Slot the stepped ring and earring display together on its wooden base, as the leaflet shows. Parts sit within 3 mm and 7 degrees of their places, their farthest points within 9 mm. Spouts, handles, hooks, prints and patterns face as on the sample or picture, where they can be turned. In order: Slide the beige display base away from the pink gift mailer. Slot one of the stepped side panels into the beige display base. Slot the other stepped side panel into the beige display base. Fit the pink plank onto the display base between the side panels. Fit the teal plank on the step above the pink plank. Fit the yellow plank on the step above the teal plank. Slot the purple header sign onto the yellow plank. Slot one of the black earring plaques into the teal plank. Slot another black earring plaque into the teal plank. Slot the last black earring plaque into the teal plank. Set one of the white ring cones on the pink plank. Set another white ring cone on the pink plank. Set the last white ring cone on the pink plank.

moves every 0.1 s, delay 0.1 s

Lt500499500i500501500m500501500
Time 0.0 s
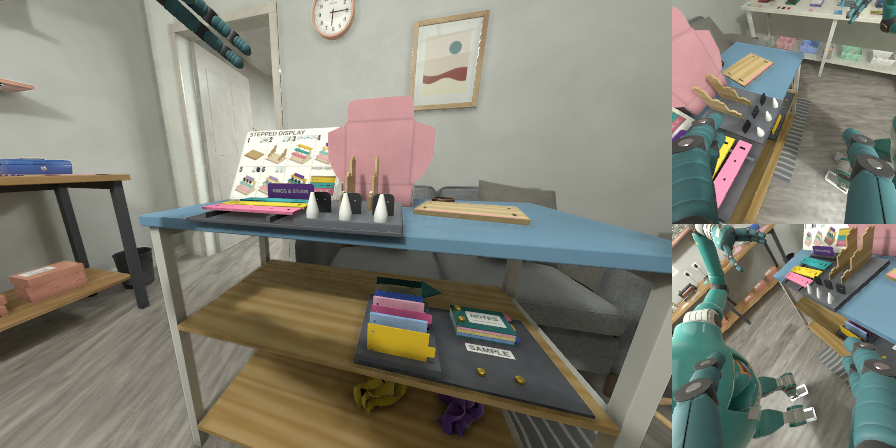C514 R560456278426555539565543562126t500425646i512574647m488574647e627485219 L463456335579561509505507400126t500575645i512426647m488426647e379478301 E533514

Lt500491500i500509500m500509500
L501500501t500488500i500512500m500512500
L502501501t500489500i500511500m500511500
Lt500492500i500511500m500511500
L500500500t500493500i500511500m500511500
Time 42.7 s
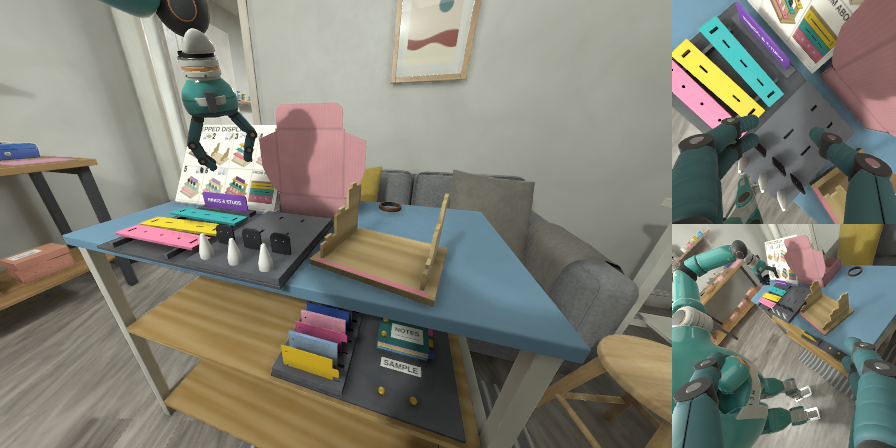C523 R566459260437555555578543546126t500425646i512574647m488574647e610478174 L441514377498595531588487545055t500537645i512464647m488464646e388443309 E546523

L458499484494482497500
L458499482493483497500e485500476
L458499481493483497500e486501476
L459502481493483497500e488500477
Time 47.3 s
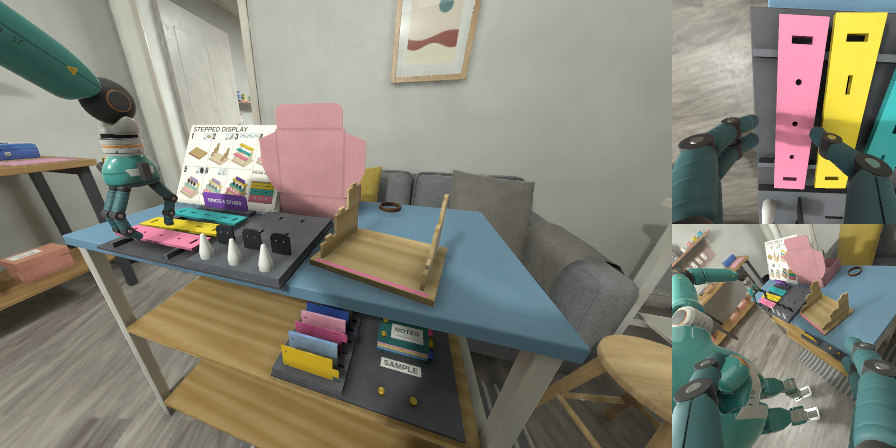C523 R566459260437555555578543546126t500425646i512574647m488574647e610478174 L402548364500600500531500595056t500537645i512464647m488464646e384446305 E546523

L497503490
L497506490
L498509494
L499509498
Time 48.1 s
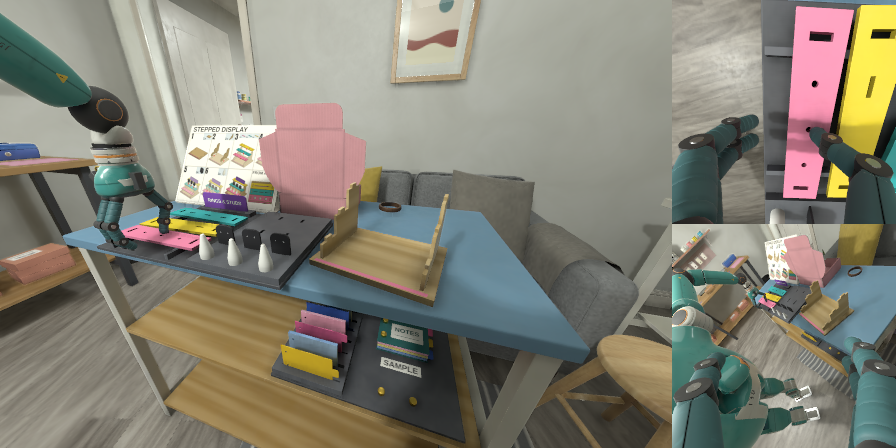C523 R566459260437555555578543546126t500425646i512574647m488574647e610478174 L400551360500600501531499595057t500538645i512464647m488464646e383445304 E546523

L497502490t500497500
L497495493t500495500
L499489498e495501492
L502488507t500498500
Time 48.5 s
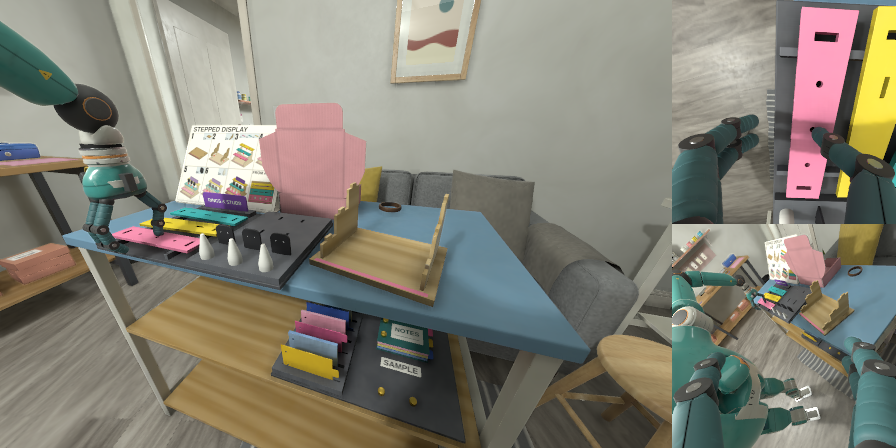C523 R566460260437555555578543546126t500425646i512574647m488574647e610478174 L399551356500600501531499595058t500540645i512464647m488464646e381444301 E546523

L505493513
L506498517t500501500
L506501517
L504502511
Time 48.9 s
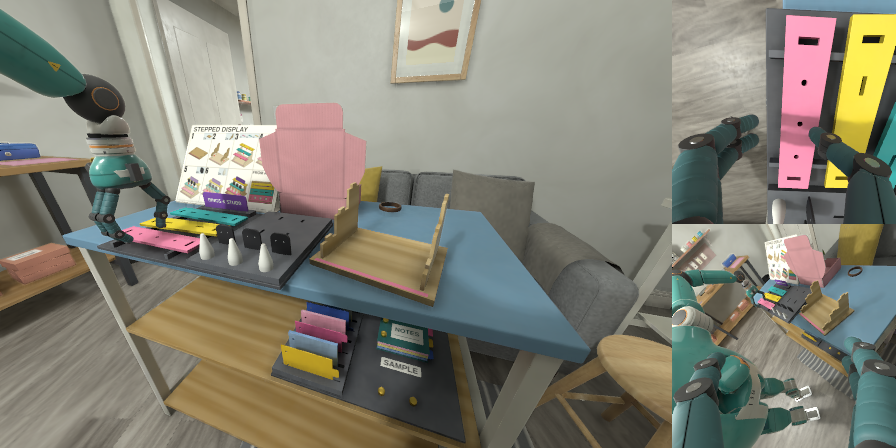C523 R566459260437555555578543546126t500425646i512574647m488574647e610478174 L401547361500600500531500595055t500536645i512464647m488464646e382445303 E546523

hold
hold
hold
hold
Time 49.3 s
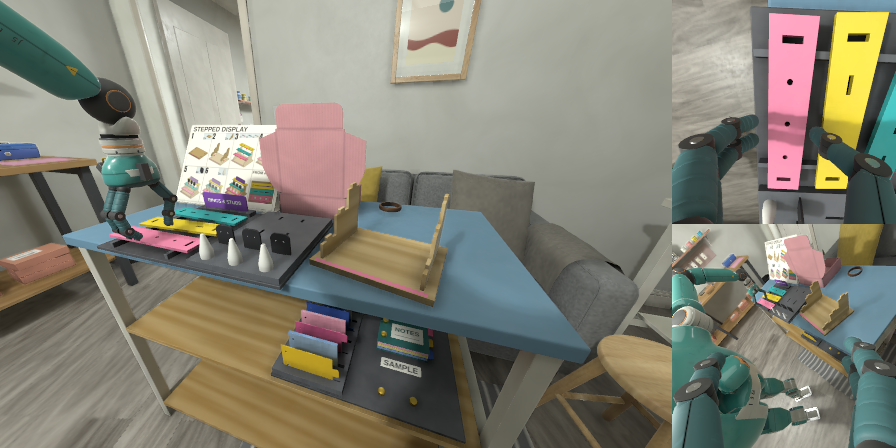C523 R566459260437555555578543546126t500425646i512574647m488574647e610478174 L402548364500600500531500595055t500537645i512464647m488464646e384446305 E546523

hold
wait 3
L505501499
L510503498
L514504497
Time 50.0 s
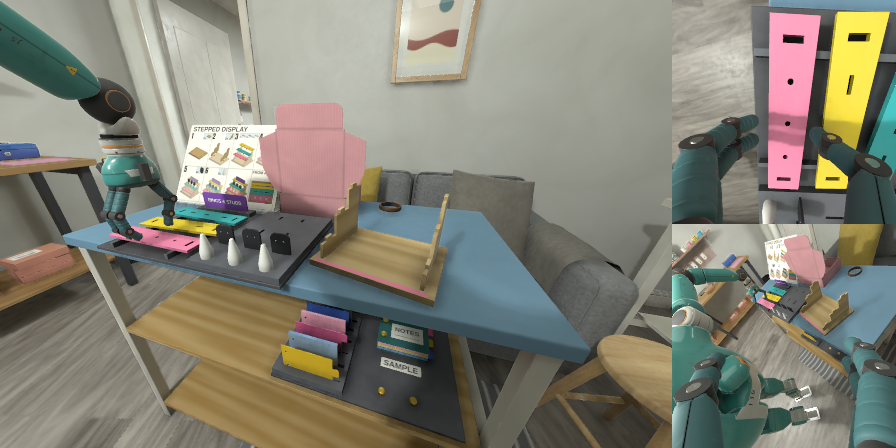C523 R566459260437555555578543546126t500425646i512574647m488574647e610478174 L402548363500600500531500595055t500537645i512464647m488464646e384446305 E546523

L515505497
L513507498
L509509498
L504511498
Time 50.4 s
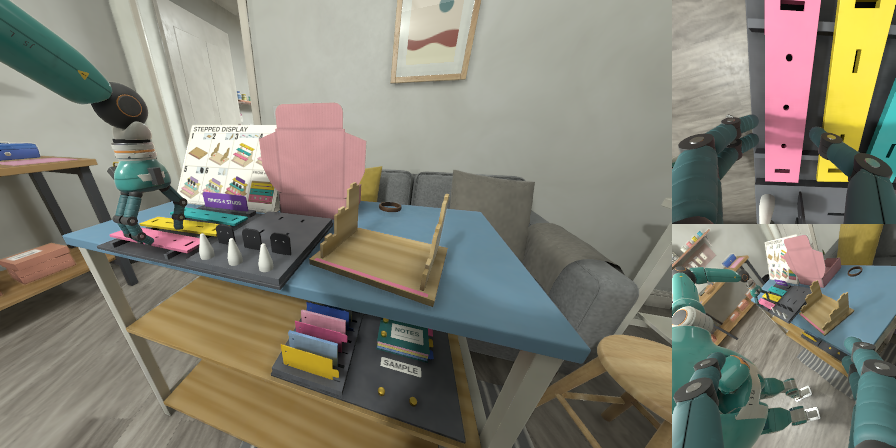C523 R566459260437555555578543546126t500425646i512574647m488574647e610478174 L408550362500600500531500595055t500537645i512464647m488464646e386446308 E546523

L501511499
hold
L500502501
hold
